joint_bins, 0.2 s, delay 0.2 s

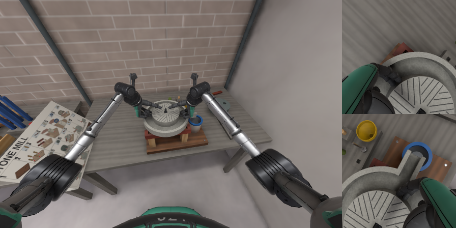R joints 42 16 -36 88 35 -88 125, 569 -32 242, 22 77 -60, 25 -64 -73, 79, tips 15 -3 124, 24 91 126, 6 92 125, -10 40 66, -21 39 59. L joints 39 23 -30 90 41 -88 118, 570 92 242, 20 -78 -59, -26 -62 74, 80, tips 15 3 124, 23 -91 126, 6 -93 126, -10 -40 66, -22 -39 60. Torso joints 336. Base. Head 0 42. Camera 104 0 676, 71 0 -70, 0 -100 0

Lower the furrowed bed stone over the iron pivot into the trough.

126 131 130 132 129 129 126 160 128 128 128 128 131 128 128 130 129 128 128 128 128 128 128 126 131 130 132 128 129 127 159 128 128 128 129 125 128 128 126 129 128 128 128 128 128 128 128 128 128 128 128 128
